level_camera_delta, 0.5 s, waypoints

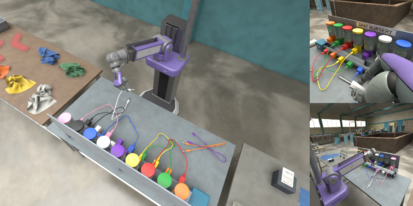R -132 936 747, 57 81 -10, -23 4 -97, 0, tips 18 37 122, 16 61 122, 7 33 70, -8 28 63, -17 31 55. Base. Camera 1309, 5 83 56, 100 -6 0

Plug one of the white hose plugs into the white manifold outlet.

R470415446494580494500t503533481i507465484m500500500r500500499l501500501 B500500500
